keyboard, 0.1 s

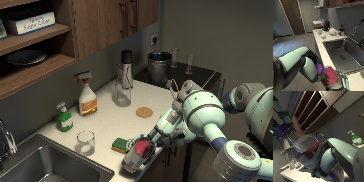R 4 762 788, -53 26 -81, -80 -46 38, 65, tips 12 5 124, 21 85 125, 4 86 125, -12 87 122. L 62 632 756, -38 88 28, 46 -8 88, 31, tips 15 -21 124, 24 -65 125, 6 -69 125, -11 -43 56. Camera 899, 0 51 86, 100 0 0

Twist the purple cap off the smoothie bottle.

R> x15 L> d1 i3 q7 l2 x15
